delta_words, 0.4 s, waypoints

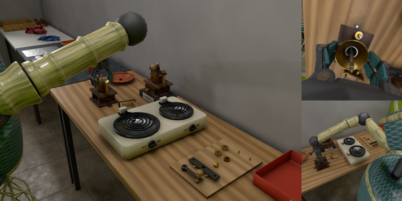R -273 553 1357, 0 100 1, 83 0 56, 84. Base. Camera 667, 0 44 90, 100 1 0

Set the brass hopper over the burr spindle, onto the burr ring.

R down 3 tipaway 0 close 4 B501500500
